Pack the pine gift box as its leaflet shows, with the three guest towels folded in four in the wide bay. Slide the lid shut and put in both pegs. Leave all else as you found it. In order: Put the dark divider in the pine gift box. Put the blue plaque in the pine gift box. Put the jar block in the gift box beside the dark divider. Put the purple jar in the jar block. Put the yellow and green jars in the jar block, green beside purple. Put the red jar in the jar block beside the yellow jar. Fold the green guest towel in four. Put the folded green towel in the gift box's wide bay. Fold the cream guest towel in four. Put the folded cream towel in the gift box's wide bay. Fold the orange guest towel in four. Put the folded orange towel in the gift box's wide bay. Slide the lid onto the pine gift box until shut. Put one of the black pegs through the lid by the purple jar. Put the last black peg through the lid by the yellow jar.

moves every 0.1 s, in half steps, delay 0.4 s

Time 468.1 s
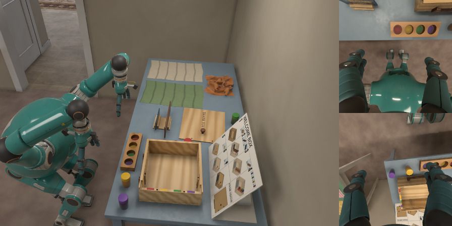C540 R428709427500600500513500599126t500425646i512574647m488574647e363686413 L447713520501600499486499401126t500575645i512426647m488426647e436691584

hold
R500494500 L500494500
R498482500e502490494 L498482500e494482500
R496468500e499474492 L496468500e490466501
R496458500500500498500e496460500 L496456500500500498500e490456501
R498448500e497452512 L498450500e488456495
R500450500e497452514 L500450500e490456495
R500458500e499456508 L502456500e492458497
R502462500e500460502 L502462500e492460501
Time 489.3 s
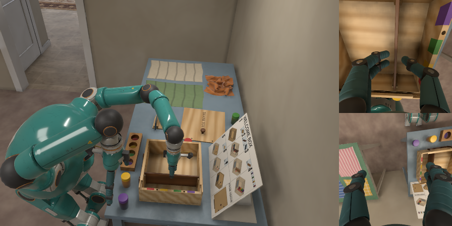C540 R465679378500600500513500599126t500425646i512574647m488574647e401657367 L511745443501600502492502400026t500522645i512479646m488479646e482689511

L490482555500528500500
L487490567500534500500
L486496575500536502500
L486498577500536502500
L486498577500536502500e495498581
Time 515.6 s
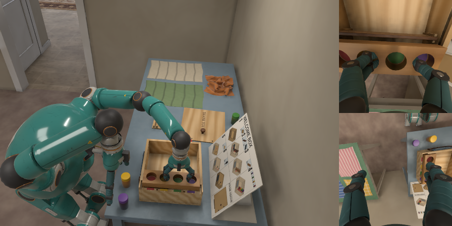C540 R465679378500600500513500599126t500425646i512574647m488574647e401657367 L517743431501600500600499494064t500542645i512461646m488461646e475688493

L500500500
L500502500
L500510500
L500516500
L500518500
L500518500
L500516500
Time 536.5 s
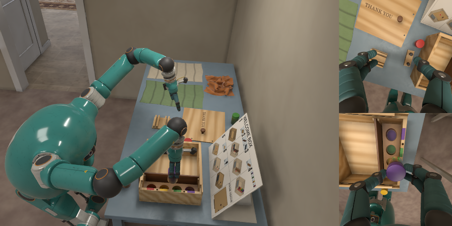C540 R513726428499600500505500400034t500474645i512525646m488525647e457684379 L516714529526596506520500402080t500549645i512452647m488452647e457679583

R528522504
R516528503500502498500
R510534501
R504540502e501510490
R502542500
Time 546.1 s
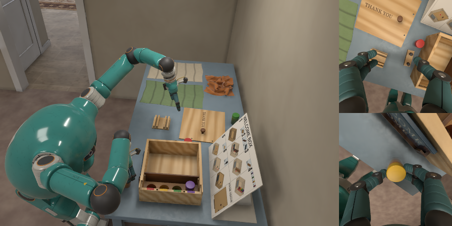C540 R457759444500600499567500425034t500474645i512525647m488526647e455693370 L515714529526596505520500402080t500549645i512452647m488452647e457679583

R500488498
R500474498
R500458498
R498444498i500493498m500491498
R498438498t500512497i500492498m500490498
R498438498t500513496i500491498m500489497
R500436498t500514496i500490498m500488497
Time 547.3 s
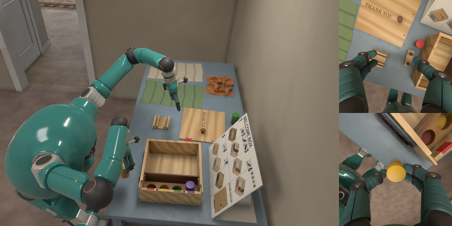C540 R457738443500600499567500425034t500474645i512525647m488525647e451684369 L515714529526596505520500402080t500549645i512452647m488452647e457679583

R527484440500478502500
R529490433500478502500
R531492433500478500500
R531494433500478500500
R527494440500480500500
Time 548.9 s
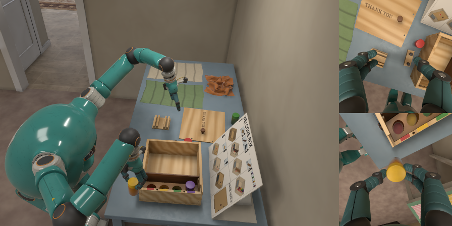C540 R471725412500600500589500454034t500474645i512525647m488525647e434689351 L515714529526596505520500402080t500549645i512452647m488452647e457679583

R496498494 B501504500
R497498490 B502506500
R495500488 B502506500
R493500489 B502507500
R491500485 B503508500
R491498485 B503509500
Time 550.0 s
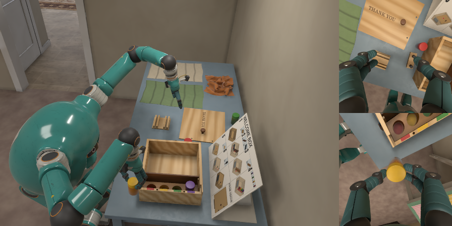C540 R471725412501600500589500454034t500474645i512525647m488525647e431689353 L518715535526596505520500402080t500549645i512452647m488452647e459679588

R488500477 B504513500
R488500475 B505514500
R486500473 B505514500
R486498473 B505515500
R484498473 B505515500
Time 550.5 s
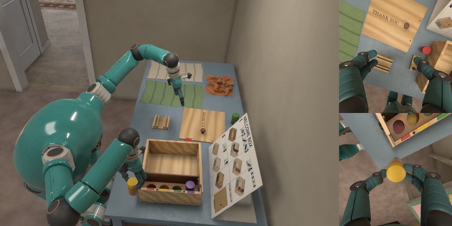C540 R471725412501600500588499453034t500474645i512525647m488525647e428690355 L521714541526596505520500402080t500549645i512452647m488452647e462679594

R484500471 B505515499
R486500471500500502500 B505515499
R486500471 L500500500 B506516500
R484498471 B506516500
R484498471500500500500 B505516500
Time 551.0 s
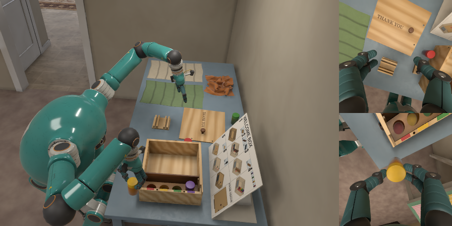C540 R471725412501600500588499453034t500474645i512525647m488525647e424691359 L525714548526596505520500402080t500549645i512452647m488452647e466679601

R483500469 B505516500
R483500469 B505516500
R486500471 B506516499
R486498471 B506516499
R486498471 B505516500
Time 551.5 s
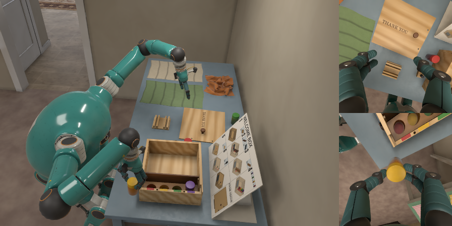C540 R471725412500600500588500453034t500474645i512525647m488525647e418692364 L529715556526596505520500402080t500549645i512452647m488452647e470679609

R486500473 B505515500
R484500473 B505515500
R486500473 B505515500
R486500475 B505514500
R486498475 B505513500
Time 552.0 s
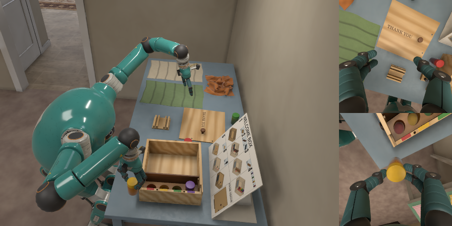C540 R471725412500600500588500453034t500474645i512525647m488525647e413693371 L534715564526596505520500402080t500549645i512452647m488452647e475679617

R488498475 B504513500
R488500477 B504513499
R488500481 B504512499
R490500481e484506499 B504511500
R490500481e486508499 B503510500
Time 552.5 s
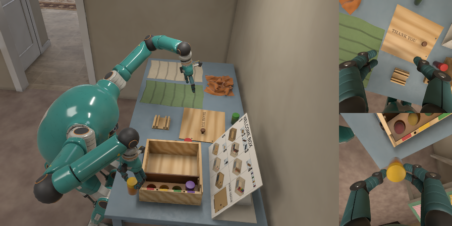C540 R471725412500600500588500453034t500474645i512525647m488525647e409693379 L537714572526596505520500402080t500549645i512452647m488452647e478679625

R491498483 B503509500
R491498485 B503508500
R493500487 B503507500
R493500487 B502507500
R495500488502500500500 B502506500
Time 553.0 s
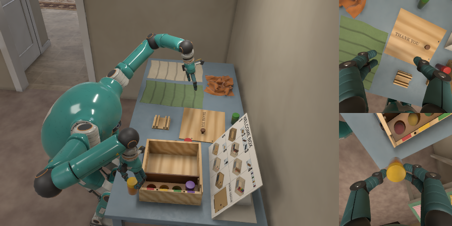C540 R471725412500600500588500453034t500474645i512525647m488525647e406694385 L540715577526596505520500402080t500549645i512452647m488452647e482679630

R495498492 B501505500
R496500494 B501503500
R496500494 B501502500
Rt500513496i500490497m500489498
B500501500
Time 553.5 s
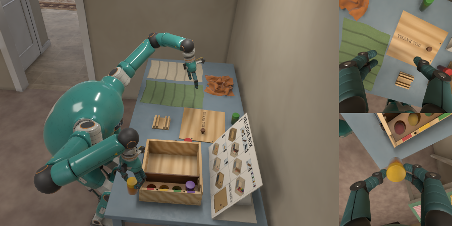C540 R471725412500600500588500453034t500474645i512525647m488525647e405695389 L542714581526596505520500402080t500549645i512452647m488452647e483679634

hold
hold
hold
hold
L510506495500502498500i500501500
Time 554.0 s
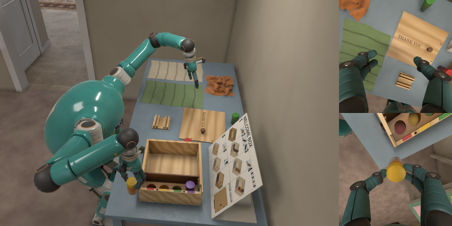C540 R470725412500600500588500453034t500474645i512525647m488525647e404695390 L543714581526596505520500402080t500549645i512452647m488452647e484679635

L523512492500504496500t500499500i500501500
L537518485501508492500t500495500i500503500m500503500
L549524480501510490500t500497500
L558530475499512488500t500493500i500505500m500505500
L568534472499512484500t500499500i500503500m500503500
L570536472501514484500t500497500i500504500m500504500
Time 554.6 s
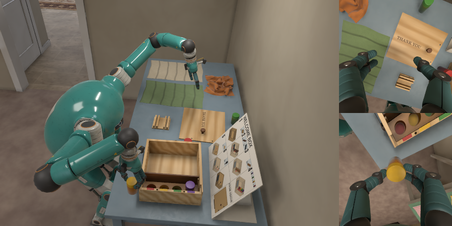C540 R470725412500600500588500453034t500474645i512525647m488525647e404695390 L545716581527596505518500402080t500549645i512452647m488452647e485680635

L572536472501514484500t500492500i500508500m500508500e526510476
L572536470499514484500t500498500i500501500m500501500e526510474
L570536470499514484500t500494500i500504500m500504500
L572538470501514484500t500503500i500499500m500499500
L572536472501514482500t500501500i500501500m500501500
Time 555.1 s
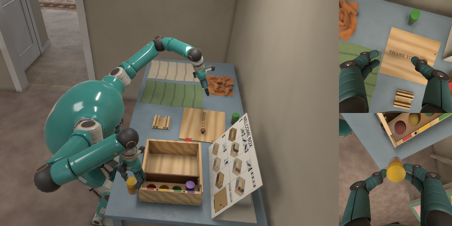C540 R470725412500600500588500453034t500474645i512525647m488525647e404695390 L562724574539592502507499400070t500544645i512457647m488456647e492683629

L568536472501514484500
L564536475499514484500
L555536480499510488500
L543536488500506494500
L538538493500502496500
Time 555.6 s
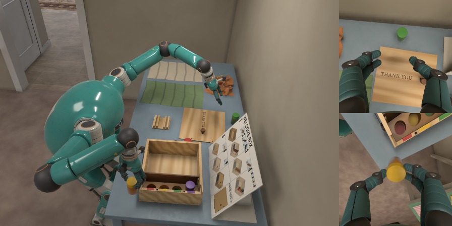C540 R470725412500600500588500453034t500474645i512525647m488525647e404695390 L582733565551586496494499400063t500540645i512461647m488460647e500687621

L532538495e514516479
L524534496
L518524497
hold
L502504500
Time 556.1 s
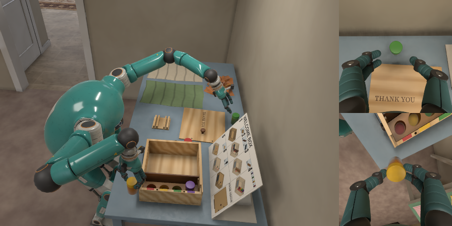C540 R470725412500600500588500453034t500474645i512525647m488525647e404695390 L596743561558581492486500401063t500540645i512461647m488460647e506694614

hold
hold
L504508500t500498500i500502500m500502500
L510516499t500494499i500505499m500505499
L516520497t500498500i500501500m500501500
L518522497t500494500i500505500m500505500
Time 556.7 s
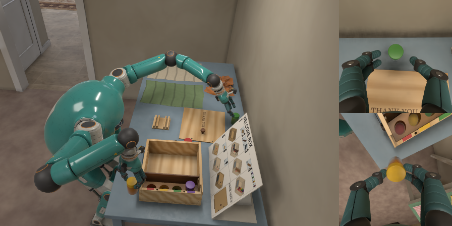C540 R470725412500600500588500453034t500474645i512525647m488525647e404695390 L600749560558581492487500401063t500540645i512461647m488460647e508697611

L518524497t500498500i500502500m500502500
L516524495t500494500i500505500m500505500
L514520497t500501500i500501500m500501500
L512516499t500501500
hold
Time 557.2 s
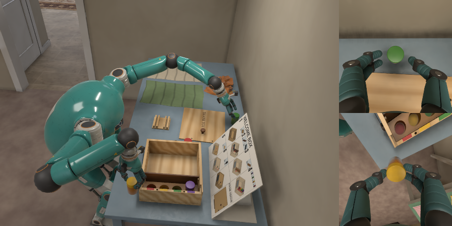C540 R470725412500600500588500453034t500474645i512525647m488525647e404695390 L603753559558581492487500401056t500537645i512463646m488463647e510699609

L502502500
hold
Lt500495500i500505500m500505500
hold
Lm500505500
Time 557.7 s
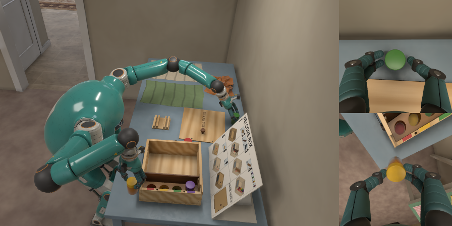C540 R470725412500600500588500453034t500474645i512525647m488525647e404695390 L607758559558581492487500401051t500535645i512467646m488466647e512703606

Lt500495500i500505500m500505500
Lt500495500i500505500m500505500
Li500505500m500505500
Lt500501500i500505500m500499500
Lt500497499i500501499m500502499
Lt500492498i500504499m500506498
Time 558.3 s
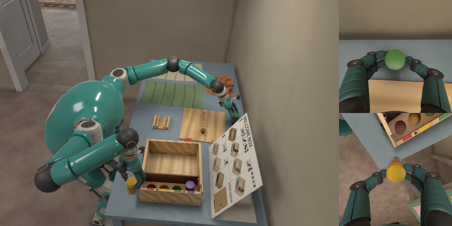C540 R470725412500600500588500453034t500474645i512525647m488525647e404695390 L607758559558581492487500401042t500530645i512471646m488471647e512703606

Lt500487497i500507498m500510498
Lt500490498i500506499m500507499
Li500507499m500508499
Rm500488496 Li500507498m500508498
hold
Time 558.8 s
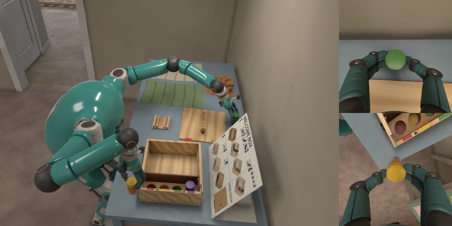C540 R470725412500600500588500453034t500474645i512525647m488525647e404695390 L607758559558581492487500401036t500527645i512475646m488473646e512703606

hold
L496488500
L492474501
L488458501t500490497m500508498
L484450501
L480452500t500488496i500508498m500509498
L476456496500502500500t500487496i500509498m500510498
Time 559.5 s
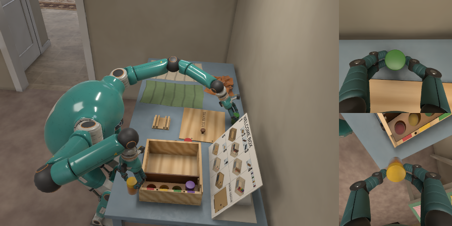C540 R471725412500600500588500453033t500474645i512524647m488525647e404695390 L606757559558581492487500401035t500527645i512475646m488473646e511702606

L465460489500508500500
L454462482500512500500m500511497
L442466473500518502500e478472528
L431470465500522502500e478472528
L427472464500522500500
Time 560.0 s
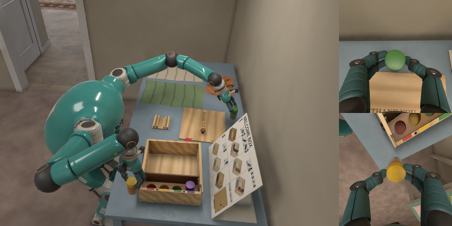C540 R470725412500600500588500453033t500474645i512524647m488525647e404695390 L602745558558581492486500401035t500526645i512475646m488473647e509696610

L427474462500522500500
L429474462500522502500
L429472462500522502500
L427472462498522502500
L427474464498522502500
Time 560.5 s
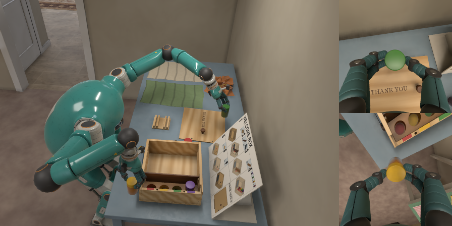C540 R470725412500600500588500453033t500474645i512524647m488525647e404695390 L585736551556581482469500405035t500526645i512475646m488473647e503690617

L429472462500522500500e487482507
L430472460500522500500e488478501
L438478453500522502500
L447484444500522502500
L456490433500522500500
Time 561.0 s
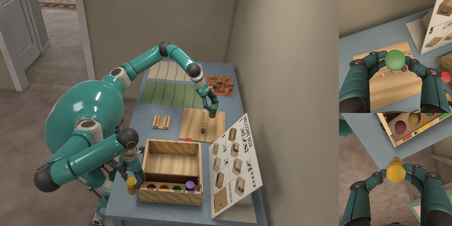C540 R470725412500600500588500453033t500474645i512524647m488525647e404695390 L565729540551581471450500413035t500526645i512475646m488473647e499686622

L466494425500520500500
L469498418498520502500
L473498418498520500500e522494446
L473498420500520500500e518490444
L473498418500522500500e517494442
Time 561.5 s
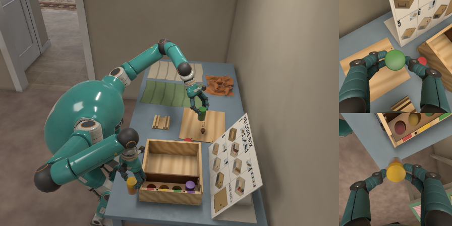C540 R470725412500600500588500453033t500474645i512524647m488525647e404695390 L549724525544581461434501425035t500526645i512475646m488473647e499682619

L473500418498522500500e517498438
L473498418498520500500
L473496418500520500500
L473498420500520500500
L473498420498520500500
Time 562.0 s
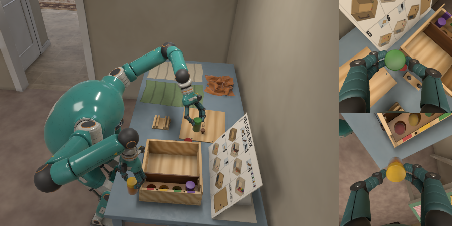C540 R470725412500600500588500453033t500474645i512524647m488525647e404695390 L541724503535581454420500439035t500526645i512475646m488473647e505681603

L473498420498520500500
L473498418500522500500
L473498418500522498500
L473498418498520498500
L473498418498520500500e490510425
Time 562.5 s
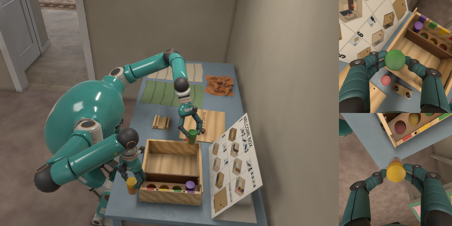C540 R470725412500600500588500453033t500474645i512524647m488525647e404695390 L533723480525581447410500456035t500526645i512475646m488473647e509682585

L473498418500520500500e484510421
L473498418500520498500e479514419
L473498420498520500500e476516422
L476500424498520500500e472520422
L481508439498518498500
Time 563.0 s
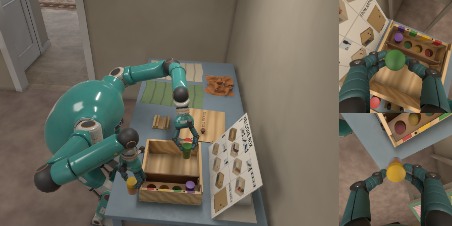C540 R470725412500600500588500453033t500474645i512524647m488525647e404695390 L526723457514581443403499475035t500526645i512475646m488473647e508685564

L486518455498514500500
L492522473
L493526483500502500500
L497530490500500498500
L498536494
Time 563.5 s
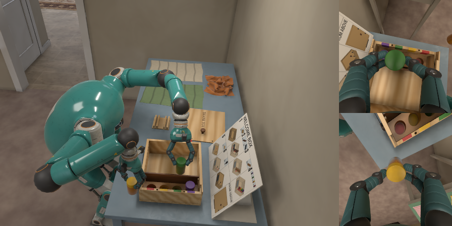C540 R470725412500600500588500453033t500474645i512524647m488525647e404695390 L518724436504581442400500494035t500526645i512475646m488473647e501690543

L498540498
L498542500
L500544500
L500542500
L498536500
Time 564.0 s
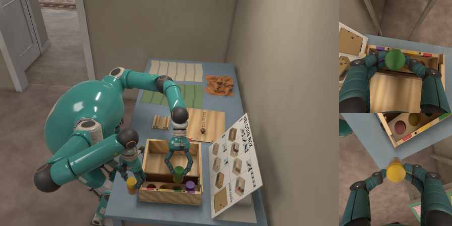C540 R470725412500600500588500453033t500474645i512524647m488525647e404695390 L517732432502581441400500497035t500526645i512475646m488473647e500695538

L500528500
hold
L498504502
hold
hold
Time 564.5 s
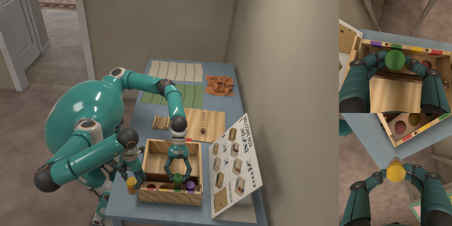C540 R470725412500600500588500453033t500474645i512524647m488525647e404695390 L517743431502581441400500497035t500526645i512475646m488473647e502701539

L502504500504500498500
L502510498505500494500
L498514498
L498514500
L500514502
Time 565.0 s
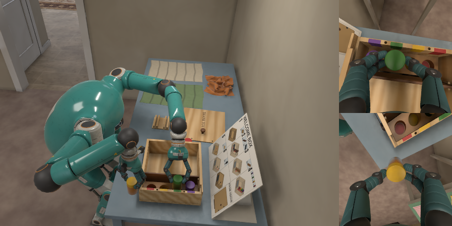C540 R470725412500600500588500453033t500474645i512524647m488525647e404695390 L517745431502581441400500497035t500526645i512475646m488473647e503702539

L502512500
L500512500
L500514500
L500514502
L500512500
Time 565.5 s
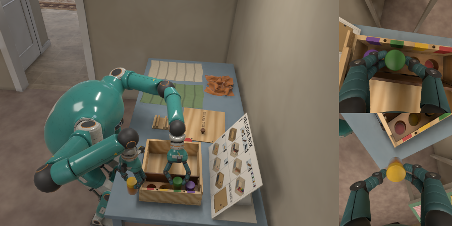C540 R470725412500600500588500453033t500474645i512524647m488525647e404695390 L517749431504582443400503497035t500526645i512475646m488473647e502703538

L500508500
hold
hold
hold
L498500500t500494498i500505499m500505499
